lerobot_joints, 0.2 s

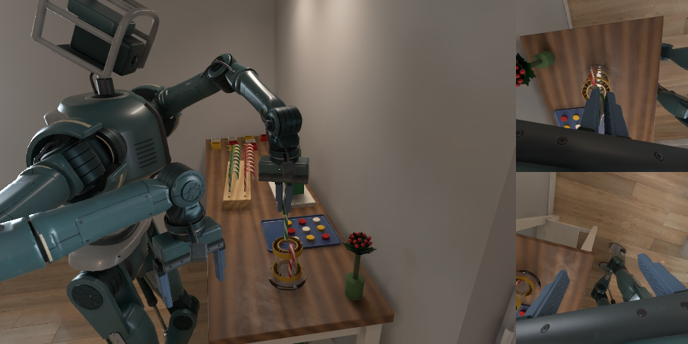R joints 113 90 -109 134 -87 93 -86, 301 -344 240, 0 0 -100, -77 -64 0, 96. L joints 118 -16 -122 60 -45 74 143, 470 -118 282, 0 1 -100, -99 15 0, 8. Torso joints 475. Base. Camera 458 -819 679, -6 91 -40, 100 6 -3
{"right_j1.pos": 113.1, "right_j2.pos": 89.7, "right_j3.pos": -109.1, "right_j4.pos": 133.8, "right_j5.pos": -87.3, "right_j6.pos": 92.6, "right_j7.pos": -85.8, "right_grip.pos": 87, "left_j1.pos": 118.0, "left_j2.pos": -15.5, "left_j3.pos": -122.2, "left_j4.pos": 60.3, "left_j5.pos": -45.5, "left_j6.pos": 74.1, "left_j7.pos": 142.6, "left_grip.pos": 7, "t1.pos": 475.3, "forward.pos": 0.0, "left.pos": 0.0, "turn_left.pos": 0.0}

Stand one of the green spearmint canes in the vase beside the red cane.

{"right_j1.pos": 113.1, "right_j2.pos": 89.6, "right_j3.pos": -109.1, "right_j4.pos": 133.7, "right_j5.pos": -87.2, "right_j6.pos": 92.6, "right_j7.pos": -85.7, "right_grip.pos": 87, "left_j1.pos": 114.4, "left_j2.pos": -14.9, "left_j3.pos": -121.3, "left_j4.pos": 61.6, "left_j5.pos": -49.8, "left_j6.pos": 72.3, "left_j7.pos": 144.5, "left_grip.pos": 7, "t1.pos": 475.1, "forward.pos": 0.0, "left.pos": 0.0, "turn_left.pos": 0.0}
